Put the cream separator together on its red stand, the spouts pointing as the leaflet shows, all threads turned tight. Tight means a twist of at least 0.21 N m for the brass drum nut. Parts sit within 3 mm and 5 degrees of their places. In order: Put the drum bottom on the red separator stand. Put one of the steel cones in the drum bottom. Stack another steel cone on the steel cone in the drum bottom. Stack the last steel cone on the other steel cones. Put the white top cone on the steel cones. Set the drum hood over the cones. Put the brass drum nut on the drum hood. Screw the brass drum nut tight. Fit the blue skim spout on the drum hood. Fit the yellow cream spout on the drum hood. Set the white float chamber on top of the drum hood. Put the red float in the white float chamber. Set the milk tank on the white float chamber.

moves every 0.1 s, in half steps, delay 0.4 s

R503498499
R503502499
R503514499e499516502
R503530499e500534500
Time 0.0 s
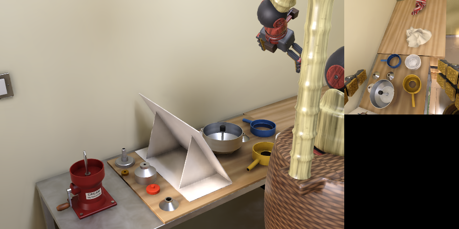C525 R587601570533568566571528436132e598474466

R503544497e499546504
R503552499e495548509
R503550499e495548509
R503542499e499544502
R503538499e500542500
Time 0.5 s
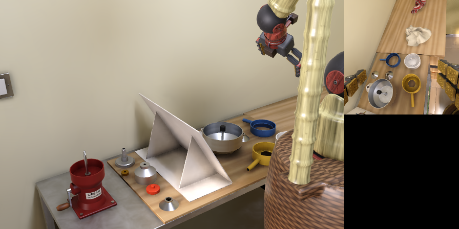C525 R587606570533568566571528436132e598478467

R503540497e499544502
R503542497e499544502
R503536499e501542498
R503526499e505538493
hold
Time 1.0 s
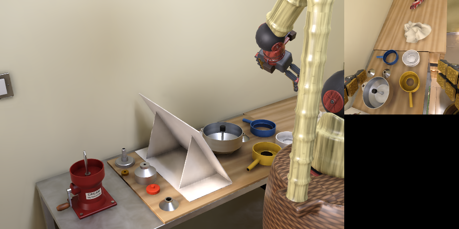C525 R587618570533568566571528436132e598490468

hold
hold
hold
hold
R467500497500496500460
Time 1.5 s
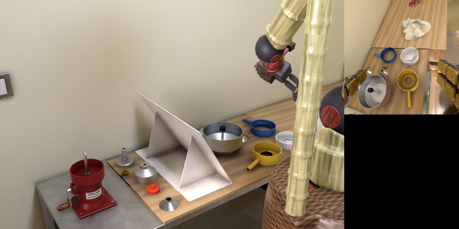C525 R587625570533568566571528436132e598499466

R428502493499492497460
R392504493499486497460
R373506492499482497500
R365506492497480497460
R363504491498478495460
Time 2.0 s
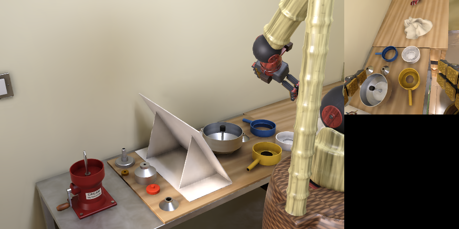C525 R582626570532568566572528437132e598499467

R363504491498474495460
R363506491498472495460
R362506493498472495460
R362506495498470495461
R362504495498468495500
